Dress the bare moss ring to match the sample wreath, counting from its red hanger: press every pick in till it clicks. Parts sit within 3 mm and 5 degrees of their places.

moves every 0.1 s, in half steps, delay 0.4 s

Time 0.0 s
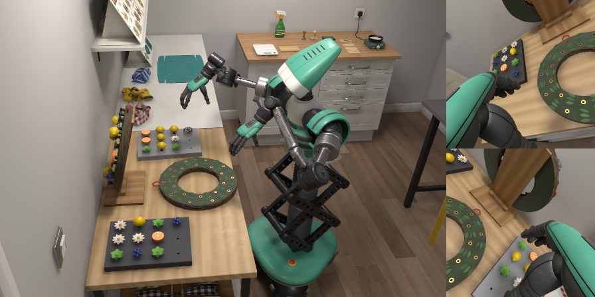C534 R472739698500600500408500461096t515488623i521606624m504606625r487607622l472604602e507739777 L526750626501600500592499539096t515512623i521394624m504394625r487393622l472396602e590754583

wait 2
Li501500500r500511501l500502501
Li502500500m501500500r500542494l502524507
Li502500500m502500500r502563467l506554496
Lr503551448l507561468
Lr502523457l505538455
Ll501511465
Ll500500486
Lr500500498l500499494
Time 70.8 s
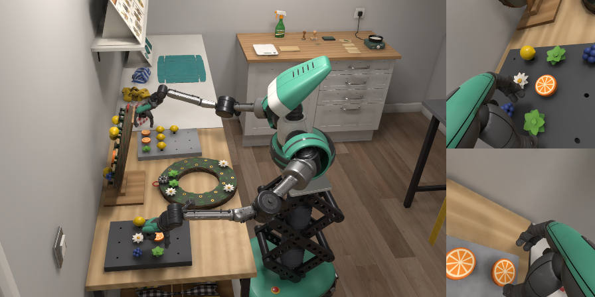C534 R400795744500600500401500511062t515508624i524585626m506585626r490540566l479539559e507764739 L445794537500600501580500440062t515492624i523415625m506415625r490460566l478461560e541757543

L493554498
L496542499t500497500i500503500m500503500
L500530500t500491500i500509500m500508500
L502516499t500488500i500512500m500512500
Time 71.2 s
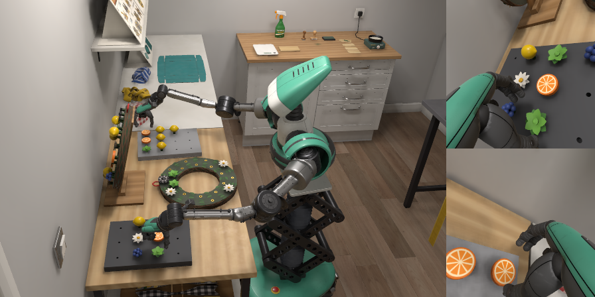C534 R400795744500600500401500511062t515508624i524585626m506585626r490540566l479539559e507764739 L445797537500600500580500440062t515492624i523415625m506415625r490460566l478461560e540759544

Lt500489500i500512500m500512500
Lt500490500i500510500m500510500
L500500500t500499500i500499500m500499500
L500498500t500494499i500500499m500500499r500500499l501500499
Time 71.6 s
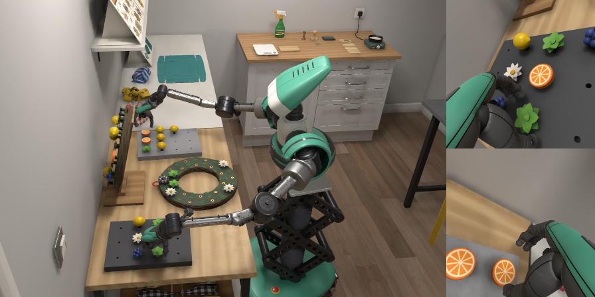C534 R400795744500600500401500511062t515508624i524585626m506585626r490540566l479539559e507764739 L444805536500600500580500440052t515487625i523420625m506420625r490460566l478461560e540761545

L500486500t501489498i499502499m500502499r500500497l501500497
L500470500t501489498i499505499m500505498
L500448500t500488498i499507499m500508498r500500497l501500497
L504436507t500489498r500500497l501500497
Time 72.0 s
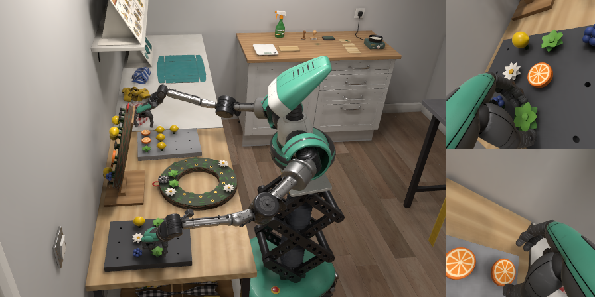C534 R400795744500600500401500511062t515508624i524585626m506585626r490540566l479539559e507764739 L444806536500600500580500440043t515484625i524426626m507425626r490460566l478461560e540761545

L519448534500508500500e525488477
L538472565500518500500r500500497l500500498
L550486586500524500500m500506499r500500497l500500498
L554484593502526499500
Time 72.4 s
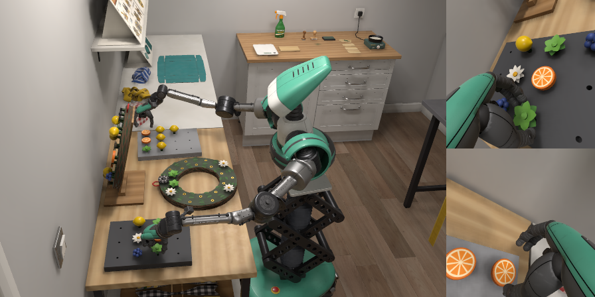C534 R400795744500600500401500511062t515508624i524585626m506585626r490540566l479539559e507764739 L444798536500600500580500440041t516482624i524426625m506425625r490460562l479461556e540758545

L555484597502526499500
L555484597502526499500r499499499l500499499
L555488597501528498500
L555492597501528498500e518500491
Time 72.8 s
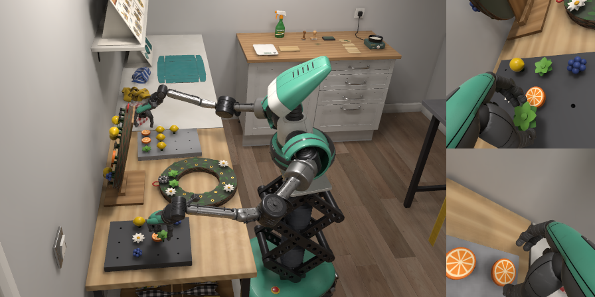C534 R400795744500600500401500511062t515508624i524585626m506585626r490540566l479539559e507764739 L451792550499600499572500431041t515482624i524426625m507426625r491460559l479461553e549760538

L555498597502526499500t501488498r500499499l500499499e517502493
L555502597502526499500e511502495
L555504597502526499500
L555506597501526498500r500498499l500499499
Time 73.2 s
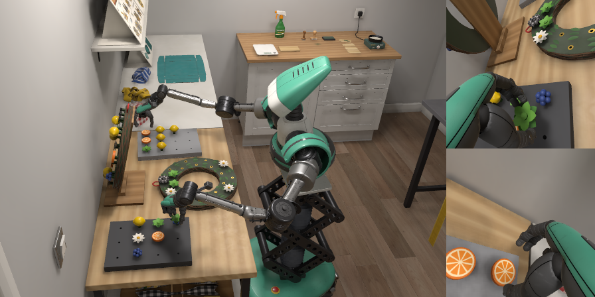C534 R400795744500600500401500511062t515508624i524585626m506585626r490540566l479539559e507764739 L463790569500600499558499418041t515482624i524426625m507426625r490460558l479460552e555761535

L553502598502526499500
L555504597502528499500
L554504595502528499500
L555504597501526498500
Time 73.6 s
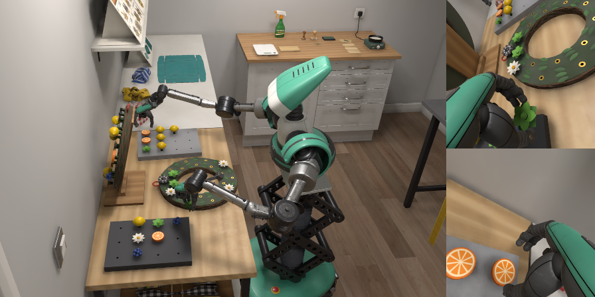C534 R400795744500600500401500511062t515508624i524585626m506585626r490540566l479539559e507764739 L474790589499600499542500409041t516482624i524426625m507426625r490459557l478459551e557762535

L554504595499526498500
L552504594500526500500e468510521
L543504578502520499500
L533502555502514499500
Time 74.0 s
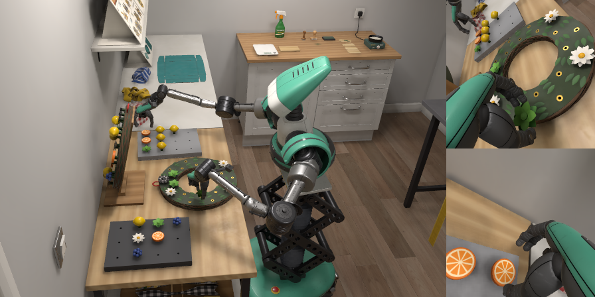C534 R400795744500600500401500511062t515508624i524585626m506585626r490540566l479539559e507764739 L486791608500600500524500403041t516482624i524426625m507426625r490457556l478458551e553765537

L518500528502508499500
hold
L500500500
L500500500
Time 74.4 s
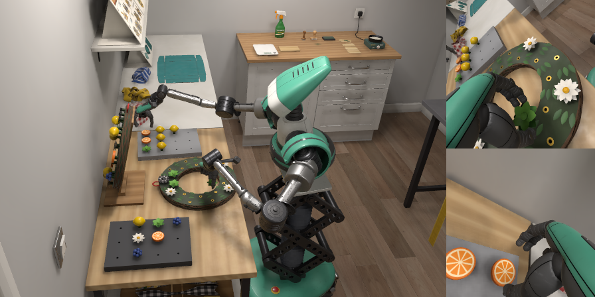C534 R400795744500600500401500511062t515508624i524585626m506585626r490540566l479539559e507764739 L496792625500600500508500400041t516482624i524426625m507426625r490457556l478458551e547767541

L502502499
L506518498
L507534496
L507536496
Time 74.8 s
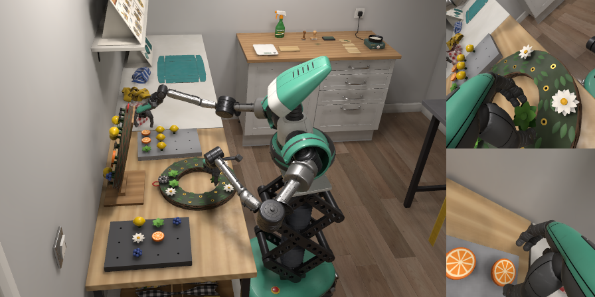C534 R400795744500600500401500511062t515508624i524585626m506585626r490540566l479539559e507764739 L497792628500600500506500400041t516482624i524426625m507426625r490457556l478458551e547767542

L504528499
L499520502
L495516503
L495510503
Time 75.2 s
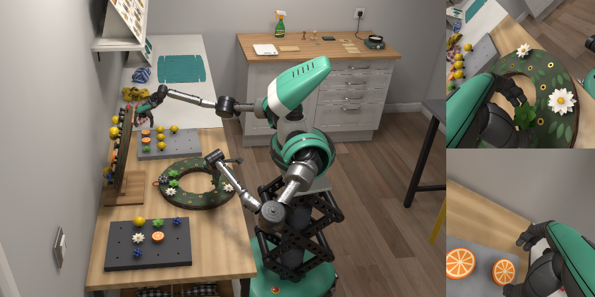C534 R400795744500600500401500511062t515508624i524585626m506585626r490540566l479539559e507764739 L498796627500600500506500400041t516482624i524426625m507426625r490457556l478458551e549769541

L499508502
L500506500
L502504499
hold
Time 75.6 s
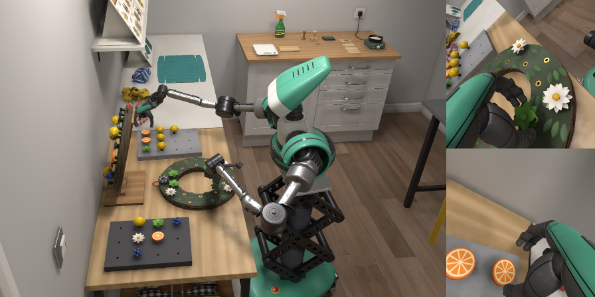C534 R400795744500600500401500511062t515508624i524585626m506585626r490540566l479539559e507764739 L498801628500600500506500400041t516482624i524426625m507426625r490457556l478458551e549770541

L500500500
hold
hold
R504520501 L502508499
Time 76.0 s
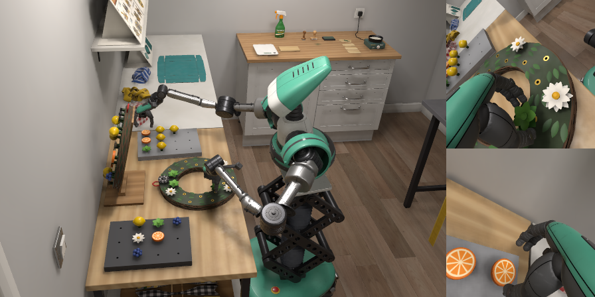C534 R400795744500600500401500511062t515508624i524585626m506585626r490540566l479539559e507764739 L498802628500600500506500400041t516482624i524426625m507426625r490457556l478458551e549770541

R507542502500502500500 L502518499
R505552503 L502526499
R502542501t500503500i500498500m500497500 L502524499498500501500
R500528500t500508500i500492500m500491500 L501518498
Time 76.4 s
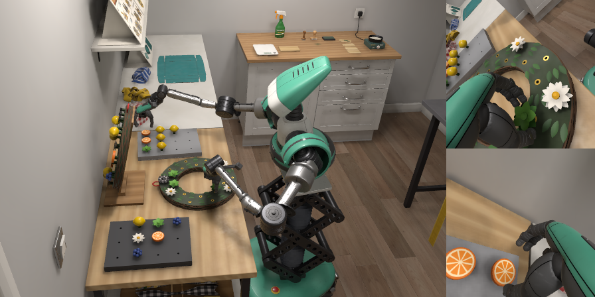C534 R400795744500600500401500511062t515508624i524585626m506585626r490540566l479539559e507764740 L497802628500600500506500400041t516482624i524426625m507426625r490457556l478458551e550771541

R500518500t500512500i500488500m500488500 L499514498t500491499i500504500m500505499
R498508501t500511500i500488500m500488500 L499504498t500497500i500501500m500502500
Rt500510500m500494500 L500496500t500501500i500499500m500499500
Rt501501499i499499499m500499499 L500496500t500501500m500499500
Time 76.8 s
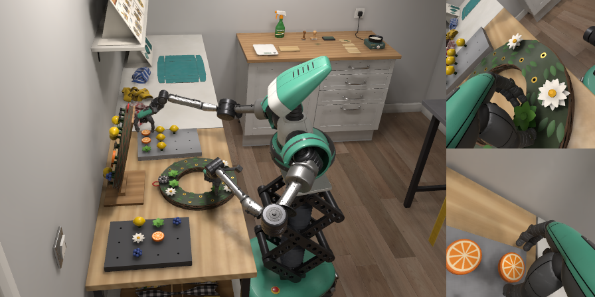C534 R401805744500600500401500512060t515509624i524584626m506584626r490540566l479539559e509769740 L498805628499600500506500400041t516482624i524427625m506426625r490457556l478458551e550772541

R500498500t501506499i499498499m500498499r500500499l500500499 L500494500t500502500i500498500m500498500
R500486500t501511498i499496499m500496498r500500497l501500497 L500480500t500502500i500498500m500498500
R500468500t501512498 L500462500t500503500i500497500m500497500
R500446500t501513498i499494499m500494498r500500497l501501497 L500442500t500502500i500497500m500497500r500501502l500501501
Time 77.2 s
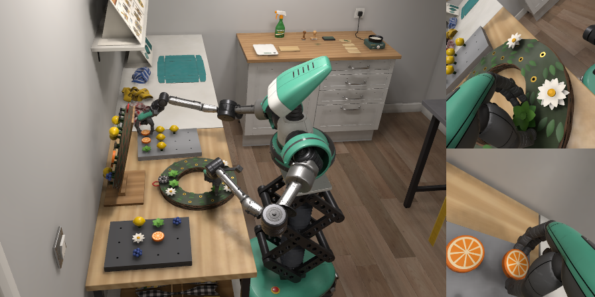C534 R401806744500600500401500512043t514516625i524574626m506574626r490540566l479539559e509769740 L498805628500600500506500400044t516484624i524425625m506425625r490457556l478458551e550772541

R505436495500498500500m500494499r500500497l501500498 L497434495500498500500i500497500m500497500r500502504l500502504
R525440477500488500500l500500498 L477454469501488502500t499505500i500493500m500493500r500501503l501503504e505474488
R547452457499476498500r500500497l500500498e524514537 L455482439501474502500r500501506l501501505
R561456443499470498500 L441500418499466504500
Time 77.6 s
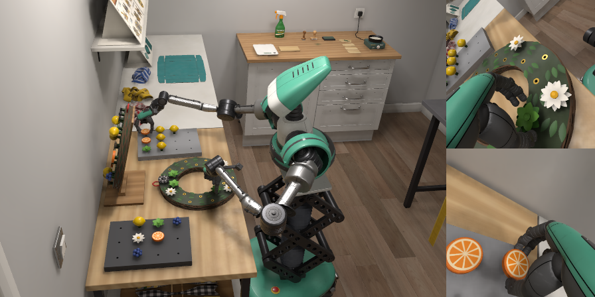C534 R401802744500600500401500512042t515517624i524574625m506574625r490540563l479539557e508767740 L498800628500600500506500400049t516486624i524423625m506422625r490457556l478458551e549770542

R566458435499468498500r500501497l500501498 L435502412499464504500t500502500r500501504l500500502
R569472432498466501500 L433500410499462504500l500500502
R569486432498464499500 L435502412497462505500r500500502
R571498432499464498500t500512498r500501498l500501498 L435502412497462505500l500500502
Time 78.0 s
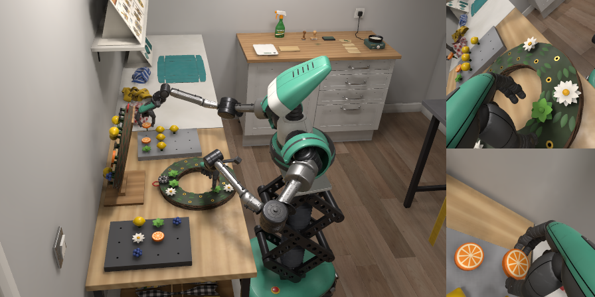C534 R407791738500600500400500502042t515517624i524574625m506574625r490540560l479540554e512768746 L491793620499600500518500402060t515491624i524416625m507415625r490459562l479461556e552765538

R570498430499464498500 L435500412497462505500
R572502429499464498500 L433500412497462505500r500500501
R570502430499462498500i500494499r499502499 L433500412495462505500
R570508430499464498500 L434502414495462505500
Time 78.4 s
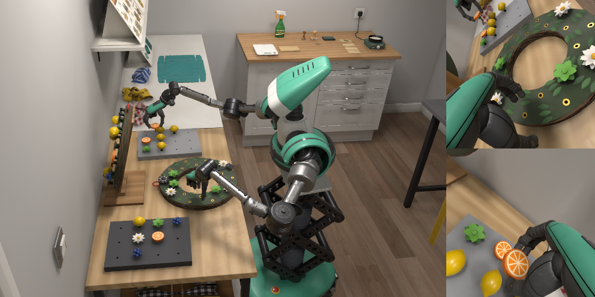C534 R421786724499600500403499478042t515517624i524574625m506574625r490541558l479541552e519774752 L478793602496600498543500410062t515492624i524415625m506415625r490460565l478461558e556764535

R570512430499464498500 L434502414495464505500e488490503
R570516430498464499500 L434500414495464505500
R570516430498464499500 L434500414495462503500
R570516430499464498500 L434502416495462503500
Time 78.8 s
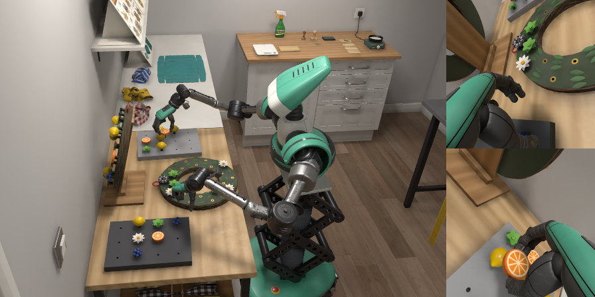C534 R435786710499600501411500454042t514517624i524574625m506574625r490543556l478541551e523778755 L464793583495600495566500424062t515492624i524415625m506415625r490460566l478461559e556763536

R569516430499464498500 L433502416495462503500
R558514444499470498500 L432500414495462503500
R541510458498478499500 L432500414495462503500
R523506477 L432500414495462503500
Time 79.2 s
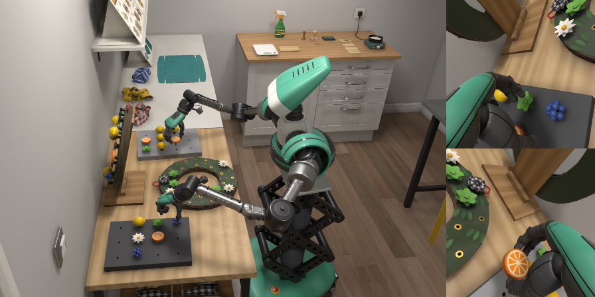C534 R450789696499600500425500433042t514517624i524574625m506574625r490543556l478542551e527782755 L450794566495599491583499444062t515492624i524415625m506415625r490460566l478461559e551761538

R508502492499496498500 L435502418493464504500
L445500432493470504500
L460500451494478502500
L477498475496488501500
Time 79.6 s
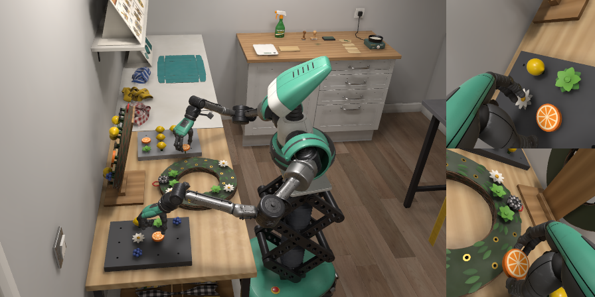C534 R460791685499600500440500420042t514517624i524574625m506574625r490543556l478542551e528784754 L436794548496599487595499469062t515492624i524415625m506415625r490460566l478461559e541760544

hold
hold
hold
hold
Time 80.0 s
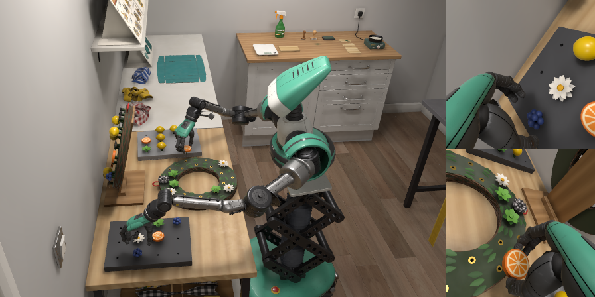C534 R460792685500600500440500420042t514517624i524574625m506574625r490543556l478542551e527784754 L426795535499599484599499488062t515492624i524415625m506415625r490460566l478461559e532756552

hold
hold
hold
Rt502512498
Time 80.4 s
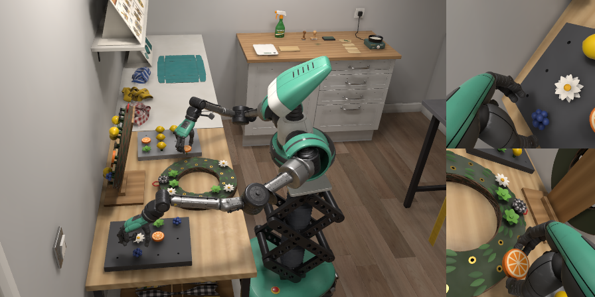C534 R460792685500600500440500420042t514517624i524574625m506574625r490543556l478542551e527784754 L425794534498598482599500488062t515492624i524415625m506415625r490460566l478461559e532756552

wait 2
R499520498
R498538494
R498540494
R499528498
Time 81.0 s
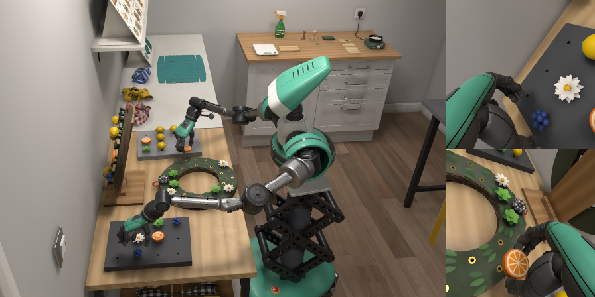C534 R460792685500600500440500420042t515517624i524574625m506574625r490543556l478542551e527784754 L425794534498598482599500488062t515492624i524415625m506415625r490460566l478461559e532756552

R498520499
R496516499
R496510499
R496508501
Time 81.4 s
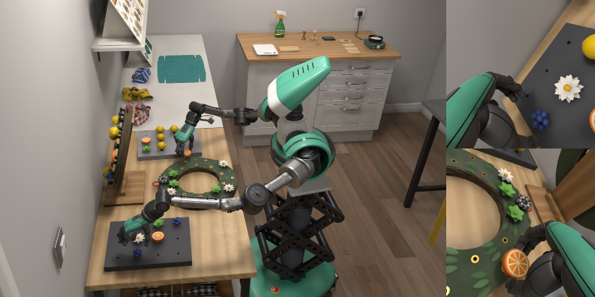C534 R460798684500600500440500420042t515517624i524574625m506574625r490543556l478542551e529786754 L425794535498598482599500488062t515492624i524415625m506415625r490460566l478461559e532756552

R498506501
R500504500
R502502499
hold
